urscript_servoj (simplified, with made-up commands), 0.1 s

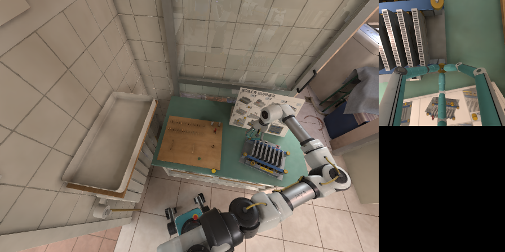R joints 74 96 -68 90 -88 88 165, 413 -595 75, 0 0 -100, 99 16 0, 12, tips 0 -13 199, 10 6 199, -10 6 199. Torso joints 241. Base. Camera 161 -35 987, 47 -18 -86, -36 -93 0
servoj([1.2885, 1.6842, -1.1898, 1.5773, -1.5320, 1.5288, 2.8859])
rq_move(238)
set_thumb([0.000, -0.013, 0.199])
set_index([0.010, 0.006, 0.199])
set_middle([-0.010, 0.006, 0.199])
set_torso([0.241])
set_base([0.000, 0.000, 0.0000])

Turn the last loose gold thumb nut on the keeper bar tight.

servoj([1.2836, 1.6839, -1.1788, 1.5775, -1.5314, 1.5354, 2.6337])
rq_move(208)
set_thumb([0.000, -0.022, 0.199])
set_index([0.020, 0.012, 0.199])
set_middle([-0.020, 0.011, 0.199])
